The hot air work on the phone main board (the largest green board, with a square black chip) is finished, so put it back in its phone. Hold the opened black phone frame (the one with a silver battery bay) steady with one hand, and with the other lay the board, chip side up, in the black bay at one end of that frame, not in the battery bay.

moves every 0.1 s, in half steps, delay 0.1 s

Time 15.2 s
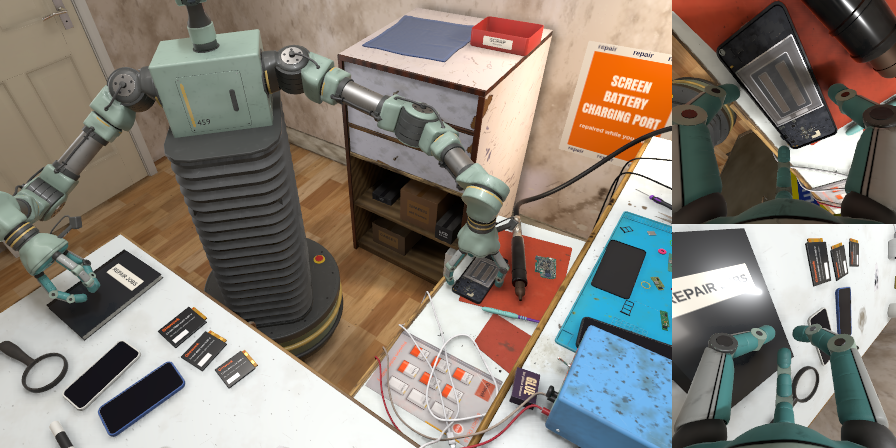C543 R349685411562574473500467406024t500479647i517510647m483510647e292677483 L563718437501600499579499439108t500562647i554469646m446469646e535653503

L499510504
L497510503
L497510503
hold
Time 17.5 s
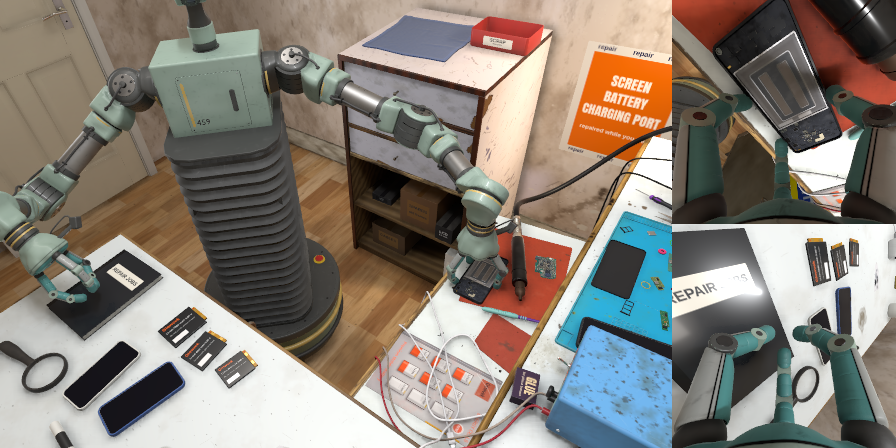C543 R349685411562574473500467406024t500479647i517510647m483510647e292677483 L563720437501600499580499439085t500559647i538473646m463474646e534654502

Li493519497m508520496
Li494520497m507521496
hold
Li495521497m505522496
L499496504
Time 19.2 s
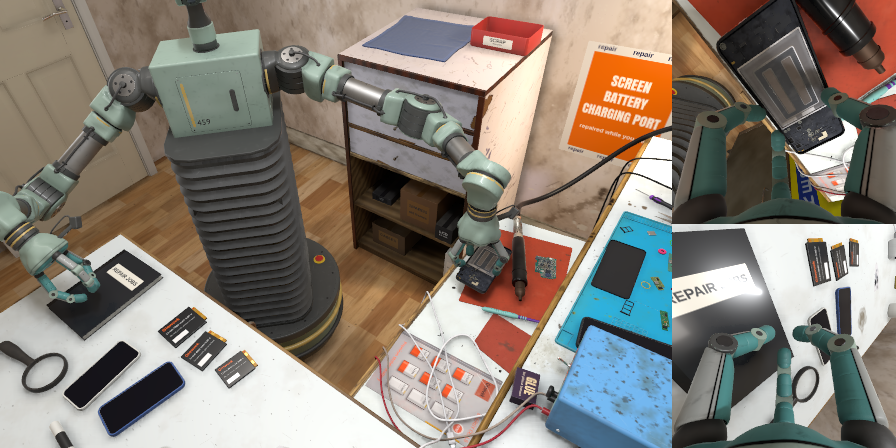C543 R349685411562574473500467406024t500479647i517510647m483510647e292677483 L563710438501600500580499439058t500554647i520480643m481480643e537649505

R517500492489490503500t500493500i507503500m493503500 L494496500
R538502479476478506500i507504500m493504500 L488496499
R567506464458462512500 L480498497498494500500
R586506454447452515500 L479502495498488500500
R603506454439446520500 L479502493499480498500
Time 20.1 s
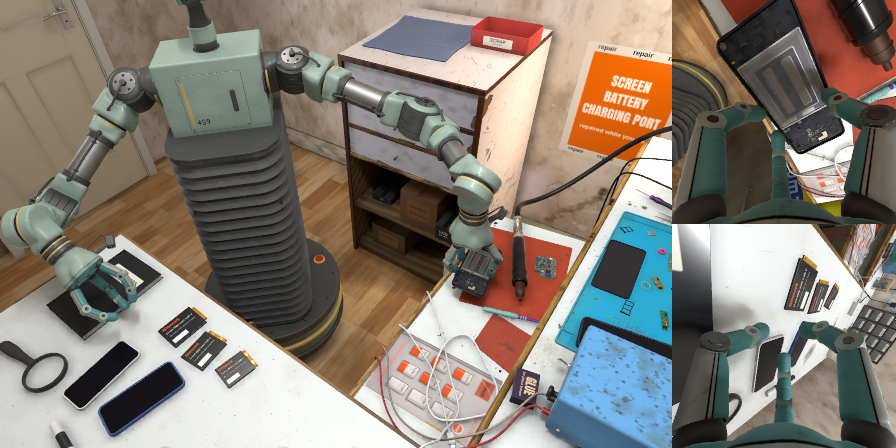C543 R374687399564568465543431442040t500472647i524514647m476514647e305680473 L558711436502600499588497453058t500554647i520480643m481480643e537651505

R618490474432448522500 L484504490501466496500
R618484481432450522500 L484506490501466496500
R619484487432450522500 L486506490499466496500
R619478493431452521500 L487506493499466498500
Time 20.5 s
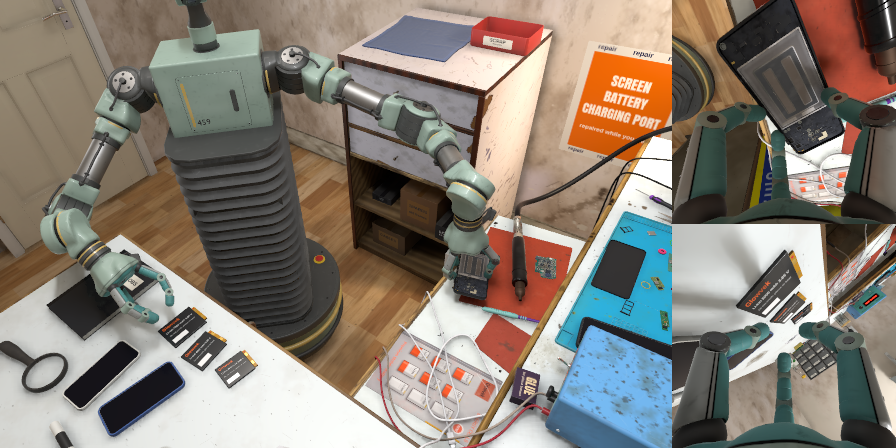C543 R395686393568562460564424491040t500472647i524514647m476514647e317680467 L556713434504600500596496472058t500554647i520480643m481480643e535652503

R620478498431452521500 L487506493499468498500e488500481
R623474505429452521500 L487506493500468498500e486496476
R622474508429454521500 L488504491501466496500e486490476
R622470515427454520500 L486504490501466496500e482500473
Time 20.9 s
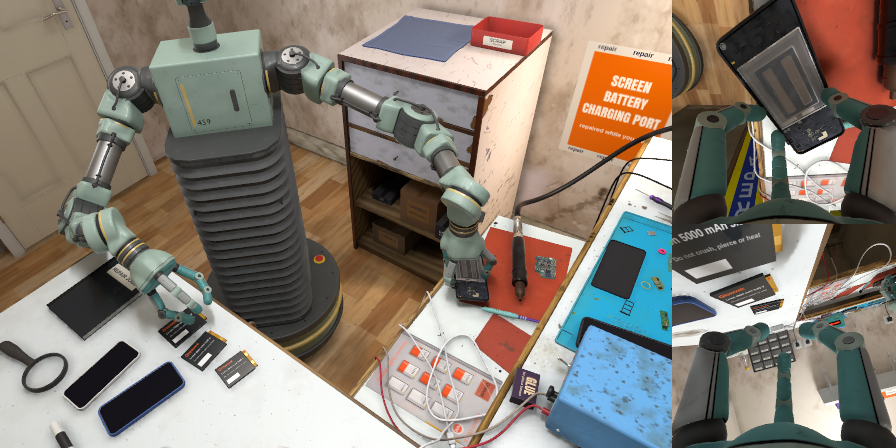C543 R414682392572555457569437535040t500472647i524514647m476514647e328680462 L554714432506600500599494489058t500554647i520480643m481480643e534653501

R621470521427456520500 L486504490501466496500e482500475
R621466527425458520500 L485502492500468498500e480508472
R622464533425458518500 L487502493500466498500e481500477
R620462541423460518500 L487500493500466498500e480498472
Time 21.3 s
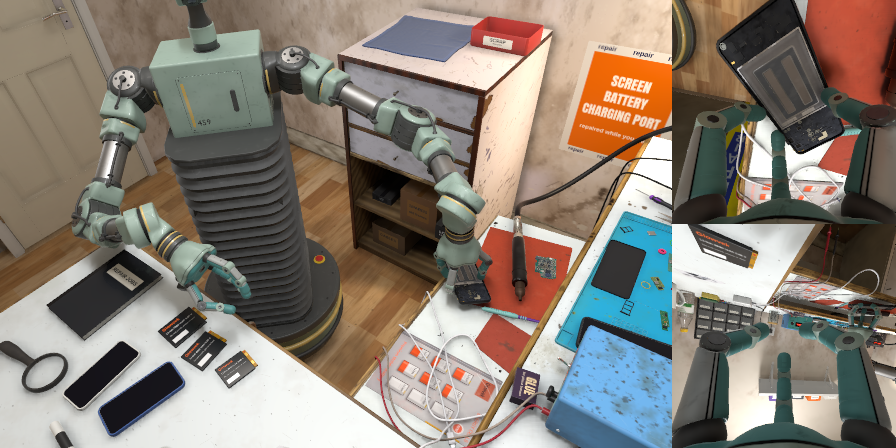C543 R439677395578543455558476578040t500472647i524514647m476514647e339678459 L552716430507600503599492513058t500554646i520480643m481480642e532653497

R616462546423460518500 L487500493501466496500e480496472
R612464554422462515500 L487498493501466496500
R611462559422464515500 L487500495502466499500
R609464565422466513500 L487500495502466499500
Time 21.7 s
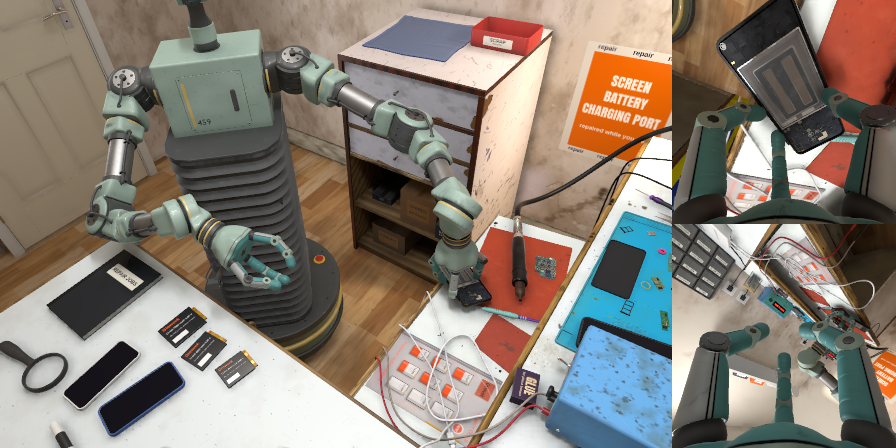C543 R461670402585532458536523590040t500472647i524514647m476514647e350675456 L551717428508600505594491533058t500554647i520480643m481480642e529652494

R608462571420466513500 L487498493502468499500e474494471
R604464578421466511500 L489498495501468496500e479492470
R600464584419468508500 L489498493501468496500
R595466590420470506500 L489498495502466499500
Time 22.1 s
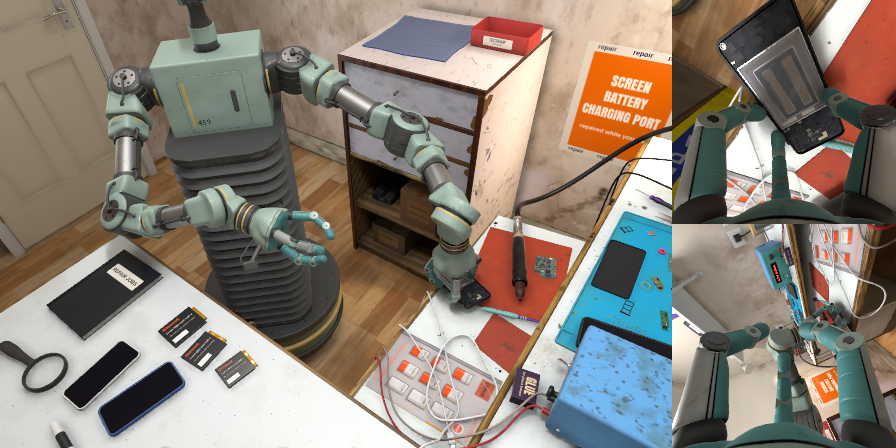C543 R480664414591520464515566574040t500472647i524514647m476514647e362672455 L549717427508599508585490551058t500554647i520480643m481480642e527652491

R591468596418470504500 L487498495502466499500
R588470601417470503500e571496514 L486498497502466499500
R583472602419472502500e571506522 L488498497502468499500
R565478591434478500500e560516526 L490498498500474498500
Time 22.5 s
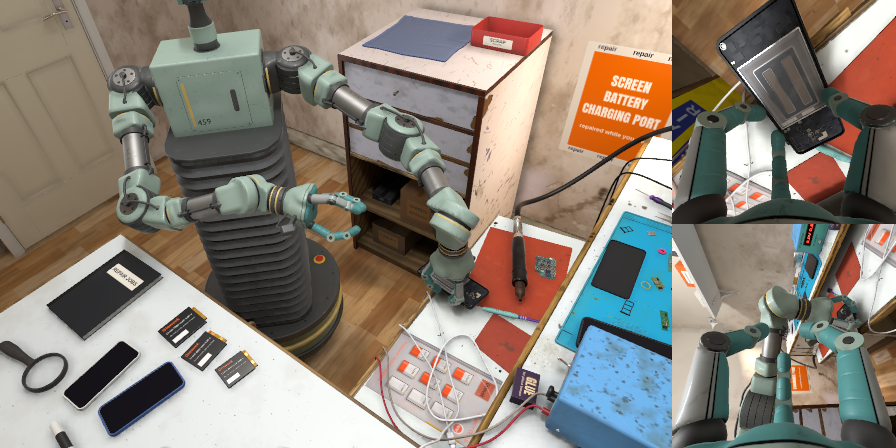C543 R498658430597507475502594534040t500472647i524514647m476514647e373669456 L547718425507599511573488568058t500554646i520480643m481480642e523651487

R544482569451484498500e543508519 L494496500500480498500
R521488538471492499500e522502510
R508494518488496499500
hold
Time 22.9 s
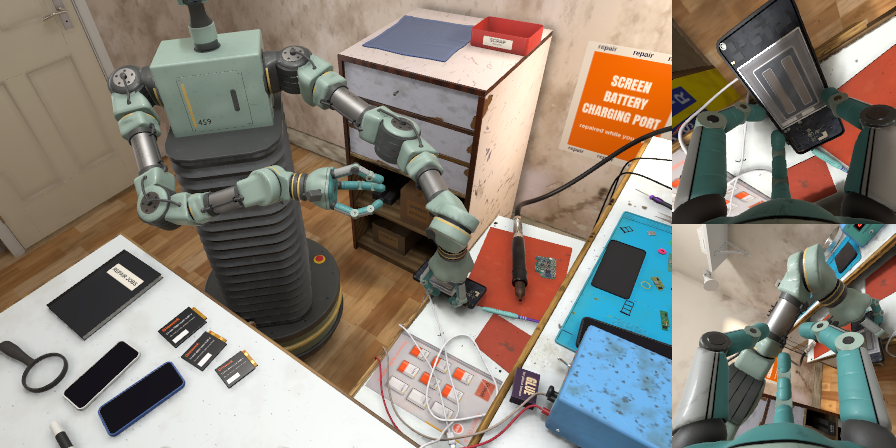C543 R508655443599500484500600501040t500472647i524514647m476514647e381672460 L547718424506599512563487577058t500554646i520480643m481480642e521651484

L495496505500500500500
hold
L497496505
hold
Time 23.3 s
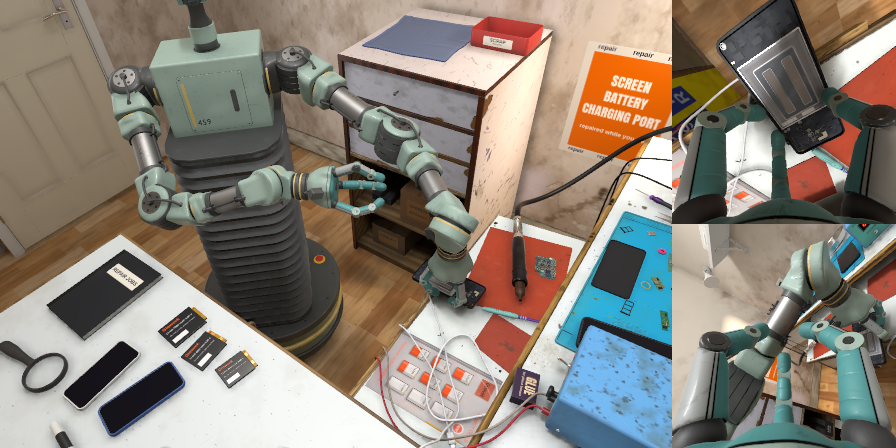C543 R508655444599500485500600500040t500472647i524514647m476514647e381672460 L546718424506599512562487577058t500554646i520480643m481480642e521651484

R495496503
R495494503
hold
hold
hold
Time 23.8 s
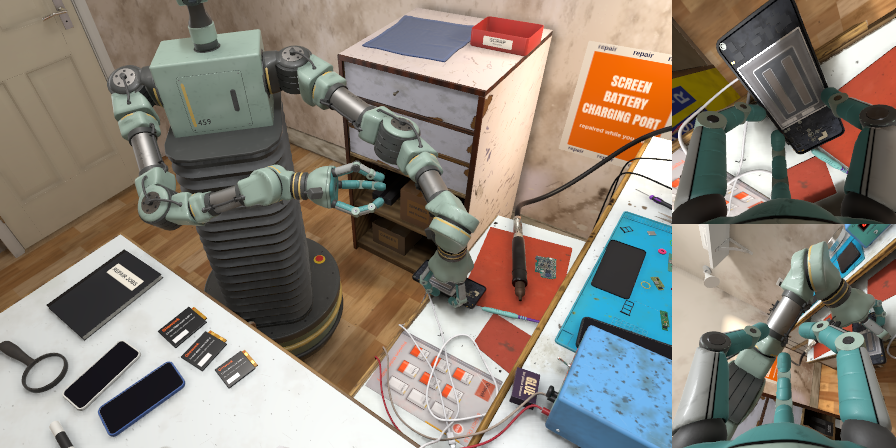C543 R508655444599500485500600500040t500472647i524514647m476514647e381672460 L547718424506599512562487577058t500554646i520480643m481480642e521651484

R511504499
R526510494
R542516490
R547518487
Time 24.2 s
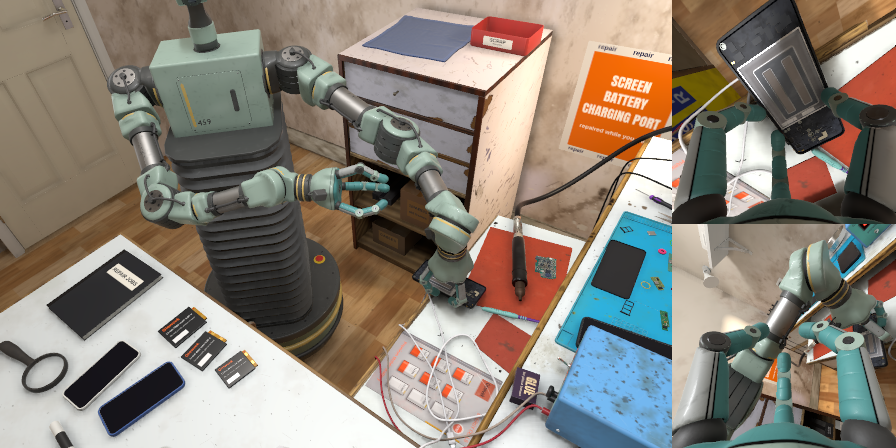C543 R510656443599500485500600500040t500472647i524514647m476514647e383671460 L546718424506599512562487577058t500554646i520480643m481480642e521651484

R544516489
R534514490
R519508497
hold
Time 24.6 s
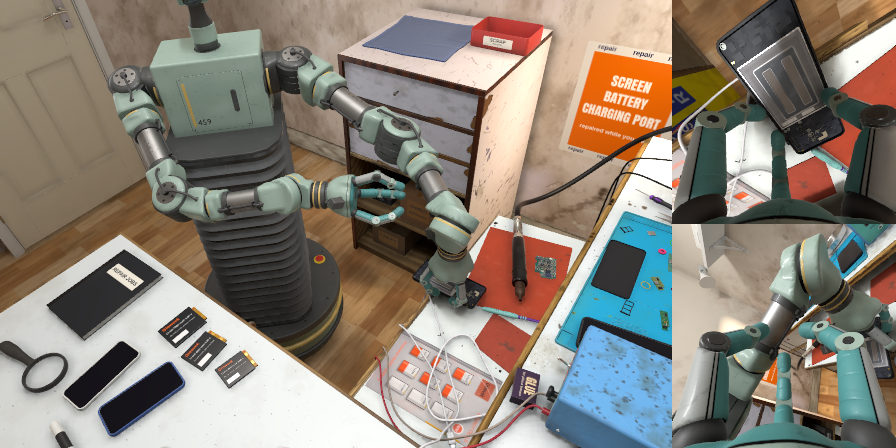C543 R518660441599500485500600500040t500472647i524514647m476514647e390667462 L547718424506599512562487577058t500554646i520480643m481480642e521651484

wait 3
R497496503
L497494503
R497500503
R497504503e502500499 Le492496490
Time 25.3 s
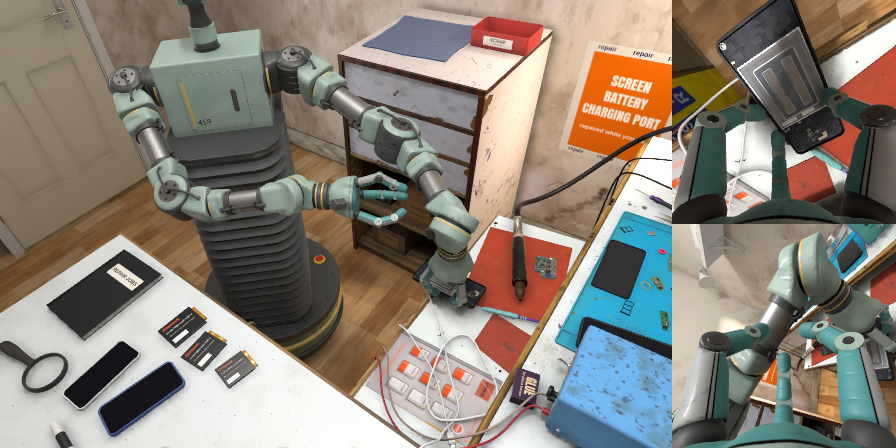C543 R519660440599500485500600500040t500472647i524514647m476514647e392667463 L547718424506599512562487577058t500554646i520480643m481480642e521651484

R497508503e502506499
R497512503e503508497 L497494505
R497514503e502514499 Le497510495
R497520505e502518499 Le496512493
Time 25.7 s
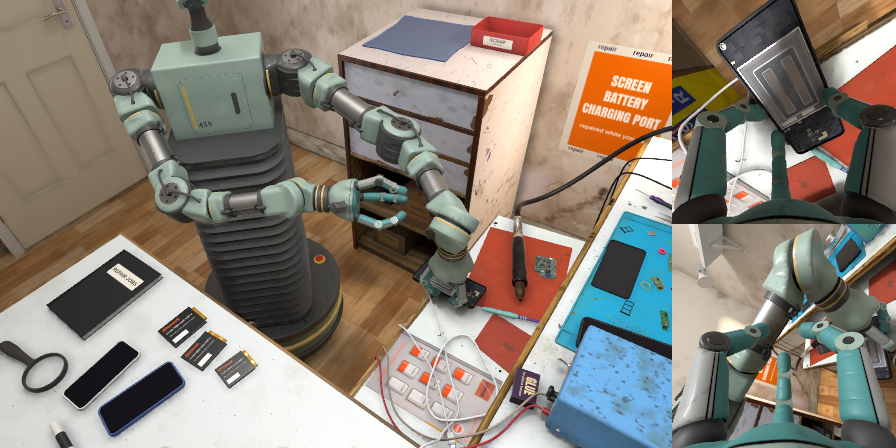C543 R519662440599500485500600500040t500472647i524514647m476514647e392668463 L547718424506599512562487577058t500554646i520480643m481480642e521651484

R495524505e502524499 Le496514493
R495528503e502526499 Le498514493
R497532503e502530499 Le498516493
R497534503e504532499 Le498518493
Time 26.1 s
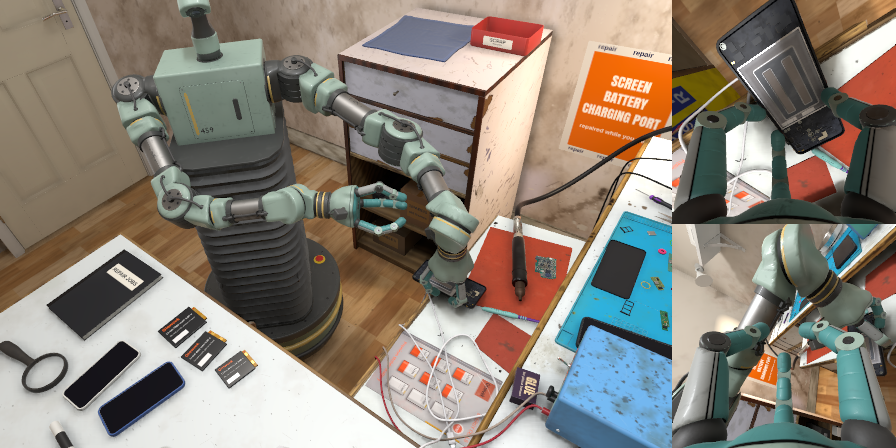C543 R519668440599500485500600500040t500472647i524514647m476514647e392673462 L547718424506599512563487577058t500554646i520480643m481480642e522653485

R497538505e504536499 Le498520493
R497540503e502538499 Le498520493
R497544503e502542499 Le496522493
R497546503e504544499 Le496522493
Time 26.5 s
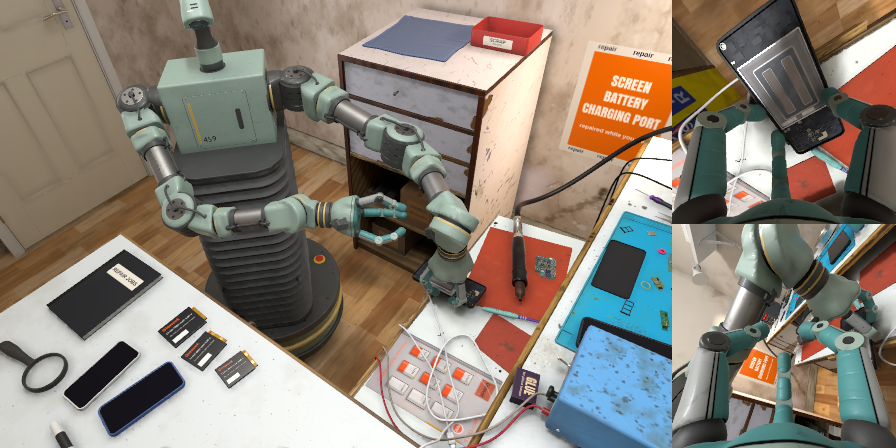C543 R519674440599500485500600500040t500472647i524514647m476514647e392680463 L547718424506599512562487577058t500554646i520480643m481480642e524656486

R497546503e504544499 Le494522490
R497548503e502546499 Le494520492
R497552503e502548499 L497494503e492522490
R497552503e502550499 Le490524489
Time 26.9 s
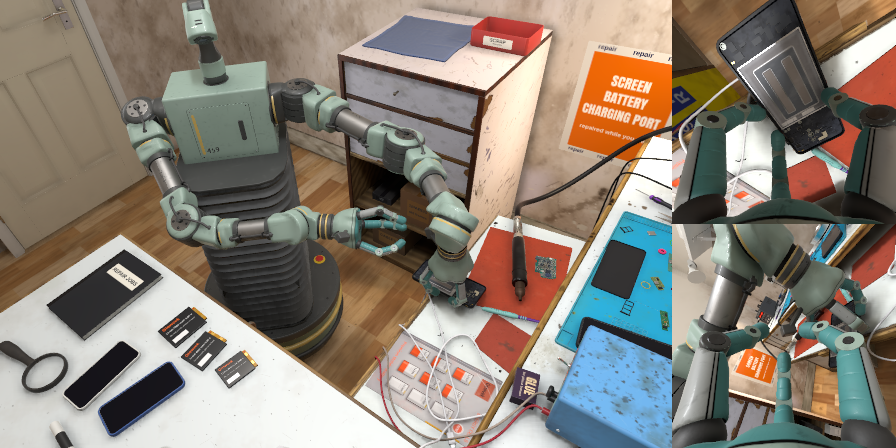C543 R519684440599500485500600500040t500472647i524514647m476514647e392689463 L546718424506599512562487577058t500554646i520480643m481480642e525660486

R497554503e502550500 Le488524489
R497552503e504550501 Le488522489
R497554503e504550501 Le486522488
R497554503e504550501 Le485522488
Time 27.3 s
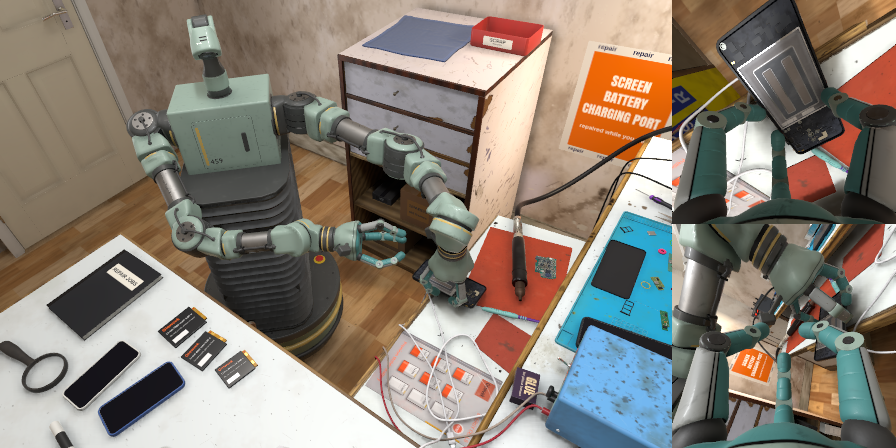C543 R519693440599500485500600500040t500472647i524514647m476514647e392699463 L547718424506599512562487577058t500554646i520480643m481480642e524664486

R497552503e502548500 Le485522486
R497546503e502544499 Le483520485
R497544503e502544499 Le481520485
R497546503e502546499 Le479520484
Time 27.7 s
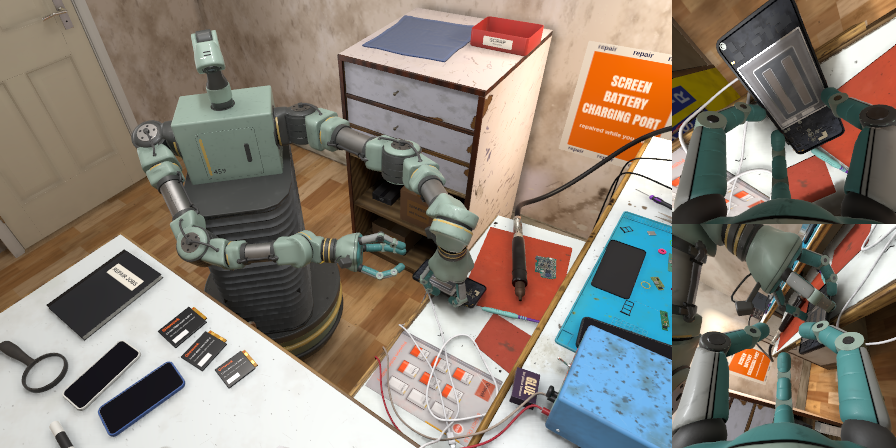C543 R519703440599500485500600500040t500472647i524514647m476514647e392708463 L547718424506599512562487577058t500554646i520480643m481480642e523667485

R498546501e502546499 Le477522484
R498544501e502546499 Le475522483
R498540501e503544497 Le472522480
R497536503e503542497 Le470520480
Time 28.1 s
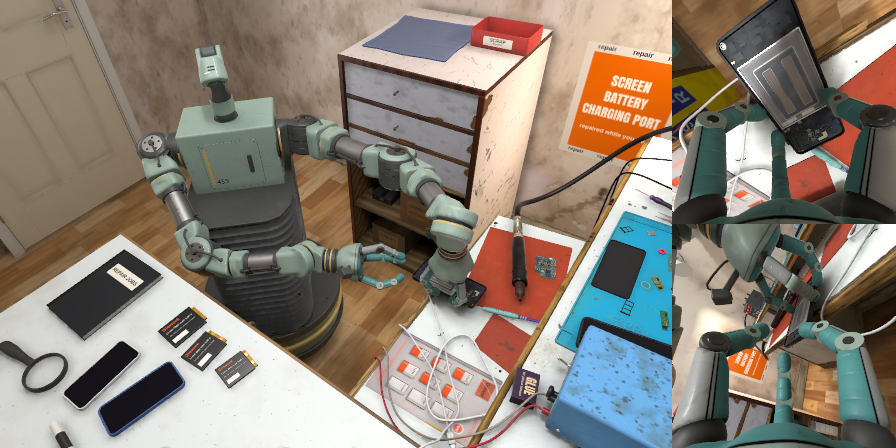C543 R519713440599500485500600500040t500472647i524514647m476514647e392717463 L547718424506599512563487577058t500554646i520480643m481480642e521671484

R497534503e502536499 L497498505e470518480
R497532503e502530499 Le472514480
R497528503e502524499 Le472514480
R497524503e502522500 Le474512481
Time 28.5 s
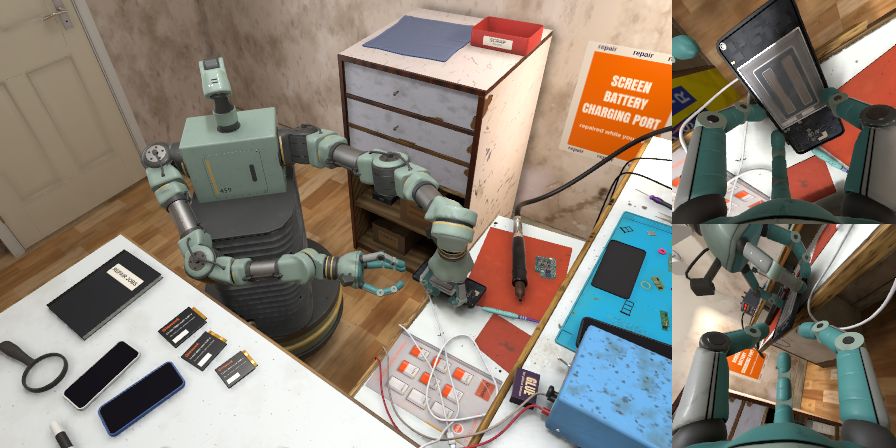C543 R519719440599500485500600500040t500472647i524514647m476514647e392725462 L547718424506599512562487577058t500554646i520480643m481480642e517673482

R497520503e504520501 Le472514480
R497516503e504516501
R499512504e504512501
R499506504
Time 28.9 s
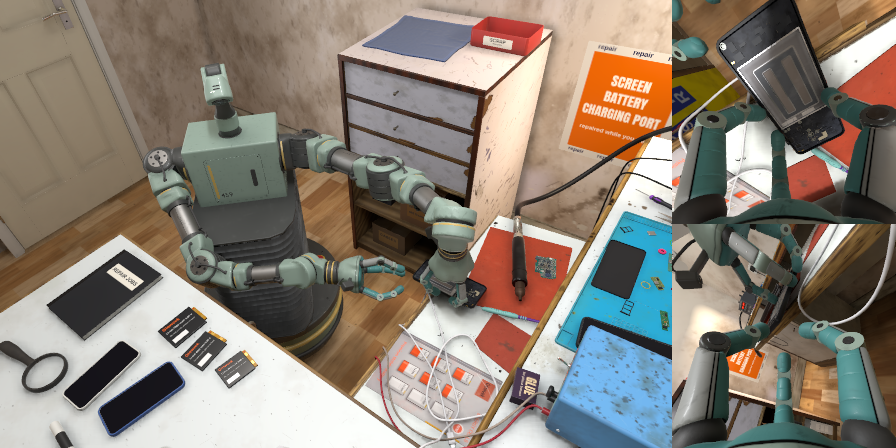C543 R519723440599500485500600500040t500472647i524514647m476514647e392729462 L547718424506599512562487577058t500554646i520480643m481480642e514675480

hold
R498500501
hold
hold
R497498503
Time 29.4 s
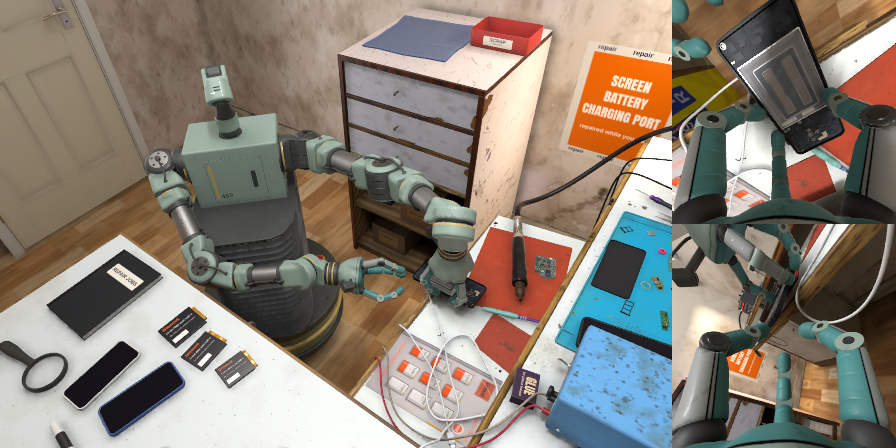C543 R519724440599500485500600500040t500472647i524514647m476514647e392730462 L547718424506599512563487577058t500554646i520480643m481480642e513675479

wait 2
L492500506
R501498502498500500500 L490504508
R508498502 L487508509502500500500
R514496502 L487510511
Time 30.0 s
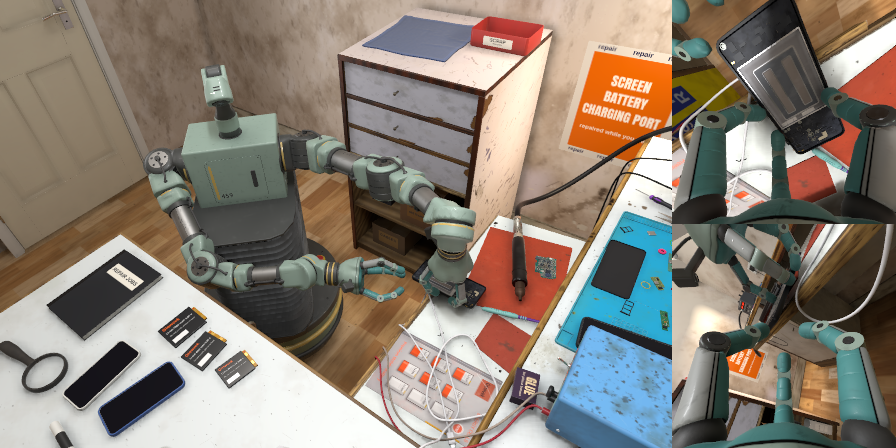C543 R519724440599500485500600500040t500472647i524514647m476514647e392730463 L546718424506599512562487577058t500554646i520480643m481480642e515676480

R518496501 L487508509
R521498499 L492506506
R523498500 L495504505e498500500
R523496500 Le494498499
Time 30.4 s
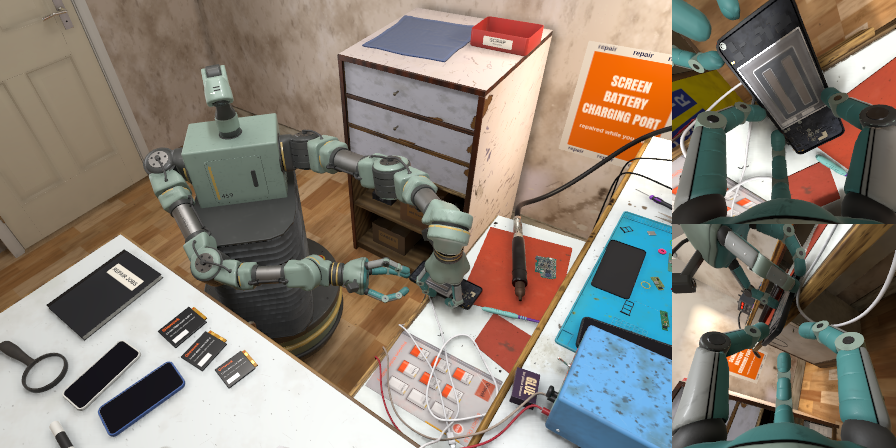C543 R523724440599500485500600500040t500472647i524514647m476514647e395728463 L545720425506599513563486577058t500554646i520480643m481480642e518677483

R516496500 Li494512497m506513497
R514498502
hold
Lt500469495i491514496m509515496
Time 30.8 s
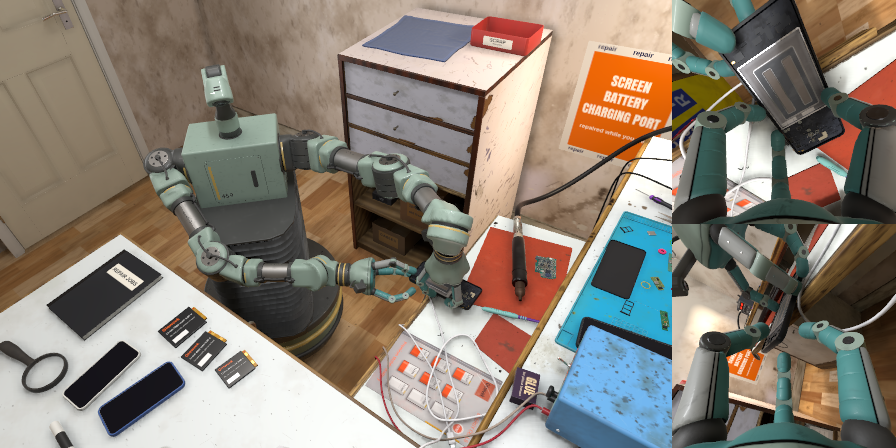C543 R526724440599500485500600499040t500472647i524514647m476514647e399725465 L545721425506599513562486577058t500554646i520480643m481480642e518676483

hold
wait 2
Rt500502500i498499500m502499500
Rt500506500i495497500m505497500 L497500503500500500500
hold
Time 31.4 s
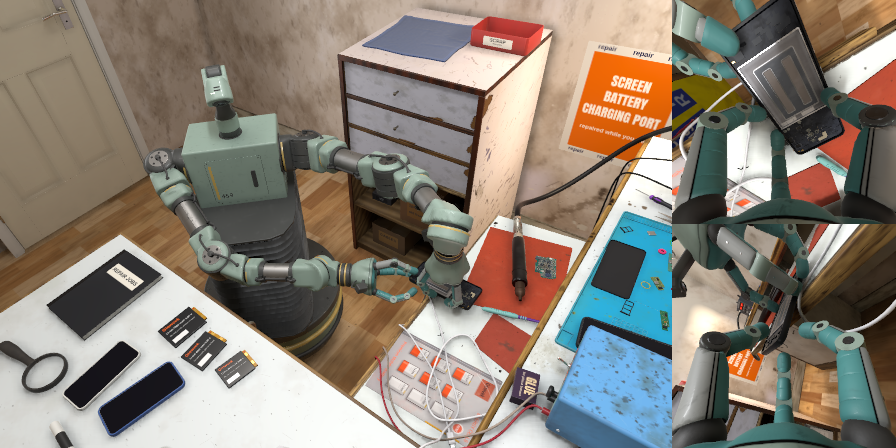C543 R527724439599500485500600499040t500472647i524514647m476514647e400724465 L545721425506599513562487577057t500554647i519480643m482480643e518676483

Rt500506500i495497500m505497500
Rt500506500i495497500m505497500
Rt500505500i495497500m505497500
Rt500506500i495497500m505497500
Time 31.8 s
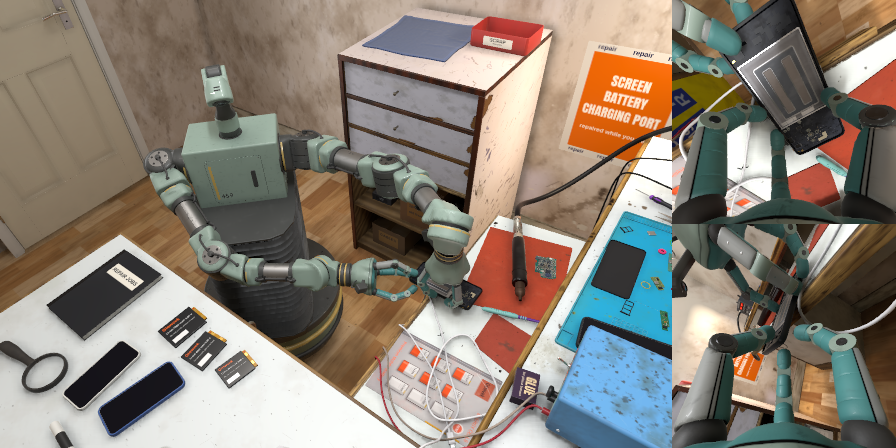C543 R527724439599500485500600499027t500479647i519511647m481511647e400724465 L545721425505599513562487577057t500554647i519480643m482480643e518676483

Rt500506500i495497500m505497500
Rt500506500i495497500m505497500
Rt500506500i495497500m505497500
Rt500500499i495497499m505497499
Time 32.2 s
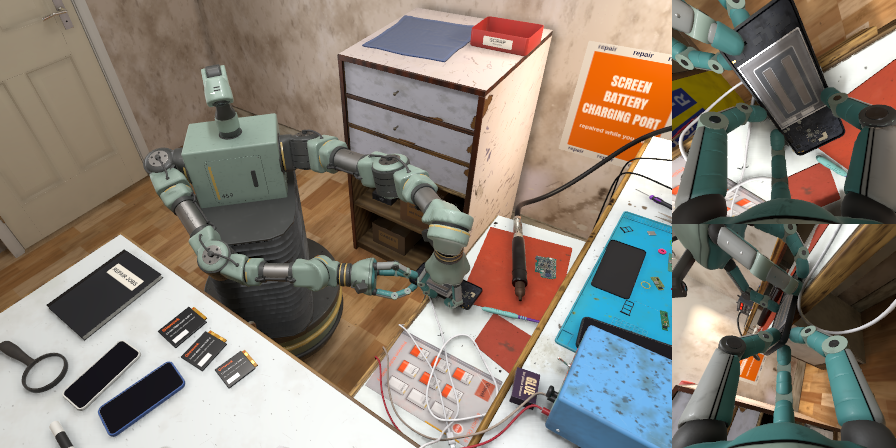C543 R527724439599500485500600499013t500487647i513508647m487508647e400724465 L545721425505599513562487577057t500554647i519480643m482480642e518676483

Ri499499499m506496499
Rm506496499
Rm505496499
Rt500504498i496498498m503497497
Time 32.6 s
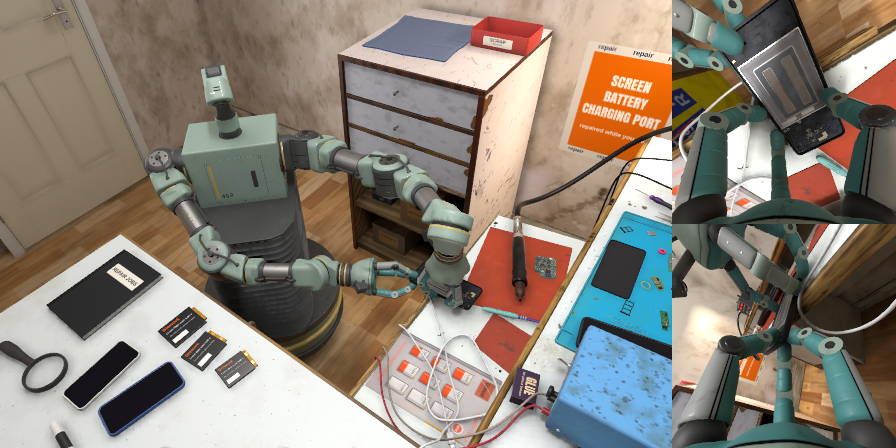C543 R527724439599500485500600499007t500486647i510506647m492505647e400724465 L545721425505599513562487577057t500554647i519480643m482480642e518676483

Rt500507497i492495496m507495495
Rt500510496i488493494m510493493
Rt500510496i490494495
Ri492495495
Rm510493493
hold
R497498503
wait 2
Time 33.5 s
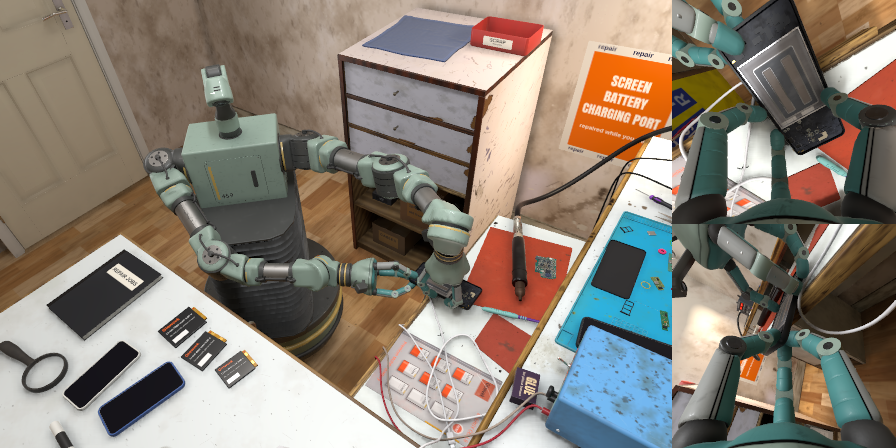C543 R527724439599500485500600499002t500488647i507504645m494504646e400724465 L545721425505599513562487577057t500554647i519480643m482480642e518676483

hold
R497498503
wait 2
Lt500470495i493511496m508512496
Lt500479498i502505500m498506501
Lt500494499i518496503m481497504
Ri491494495m509494494 Lt500502499i527491503m471491504
Lt500503500i529491503m468490504
